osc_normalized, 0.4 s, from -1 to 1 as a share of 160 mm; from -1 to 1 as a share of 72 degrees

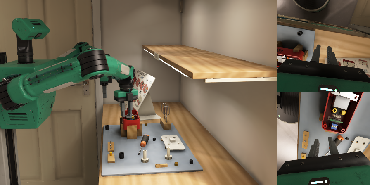R 540 -15 149, 0 2 -100, 87 49 1, 28. L 402 279 178, -1 0 -100, -8 100 0, 20. Base. Camera 595 -1499 577, 0 98 -21, 100 -1 -1

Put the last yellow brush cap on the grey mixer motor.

[-0.170, -0.546, -0.049, -0.007, -0.004, 0.119, 0.49, 0.000, 0.000, 0.000, 0.000, 0.000, 0.000, 0.63, 0.000, 0.000, 0.000]
